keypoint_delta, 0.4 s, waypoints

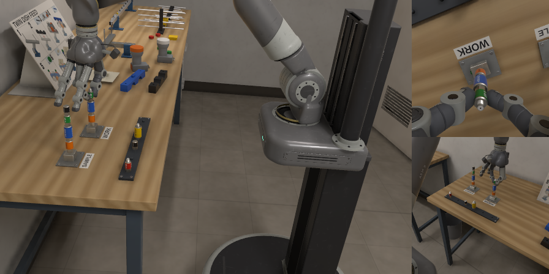R -308 526 1205, 0 100 0, -40 0 -91, 9, tips 0 -17 176, 30 104 172, 0 15 177, -30 106 171. Base. Camera 1541, 4 48 88, 100 -8 0

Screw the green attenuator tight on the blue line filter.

R500499499508500479493500521t500522490i500491504m500468483r500491505 B500500500
